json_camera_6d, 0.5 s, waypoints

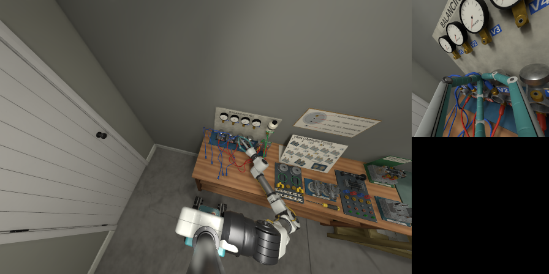R 286 6 1179, -41 -68 61, 48 40 78, 1, tips 0 -5 199, 10 5 200, -4 2 200. Base. Camera 1183, 0 -51 -86
{"arm": {"position": [0.286, 0.006, 1.179], "rotation": [0.774, -0.613, -0.158, 0.479, 0.403, 0.780], "gripper": 0.001, "thumb": [0.000, -0.005, 0.199], "index": [0.010, 0.005, 0.200], "middle": [-0.004, 0.002, 0.200]}, "base": [0.000, 0.000, 0.000]}

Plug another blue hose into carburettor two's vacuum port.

{"arm": {"position": [0.296, 0.014, 1.182], "rotation": [0.775, -0.613, -0.157, 0.478, 0.405, 0.780], "gripper": 0.040, "thumb": [0.000, 0.019, 0.188], "index": [-0.024, -0.014, 0.182], "middle": [0.028, -0.016, 0.182]}, "base": [0.000, 0.000, 0.000]}
